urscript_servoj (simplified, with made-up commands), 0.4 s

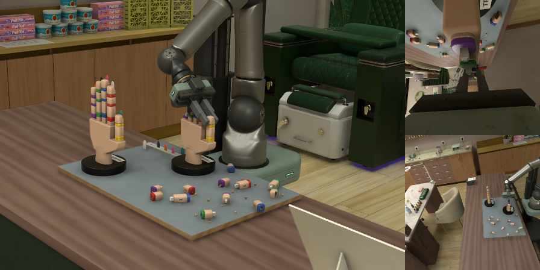R joints 65 -5 -24 130 64 64 64, 223 -345 172, 83 -11 -55, 13 99 0, 19. Torso joints 318. Base. Camera 1429 -1541 670, -68 66 -30, 69 72 3
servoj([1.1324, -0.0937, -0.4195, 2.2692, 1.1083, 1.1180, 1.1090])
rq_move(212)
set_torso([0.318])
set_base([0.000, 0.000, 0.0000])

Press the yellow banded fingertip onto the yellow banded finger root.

servoj([1.1293, -0.0981, -0.4172, 2.2690, 1.0997, 1.1108, 1.1180])
rq_move(189)
set_torso([0.317])
